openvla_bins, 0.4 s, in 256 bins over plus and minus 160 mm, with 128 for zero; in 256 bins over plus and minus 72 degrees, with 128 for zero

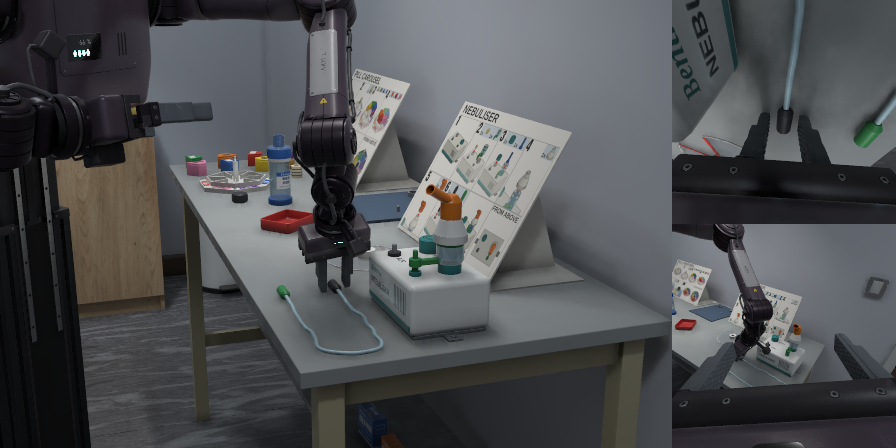R -193 -121 1029, 71 -13 69, 69 -8 -72, 110. L -3 98 1496, 0 77 63, -95 20 -25, 31. Base. Camera 1312, -1 -96 -27

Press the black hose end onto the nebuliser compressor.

128 128 128 128 128 128 255 128 128 128 128 128 128 20 128 128 128
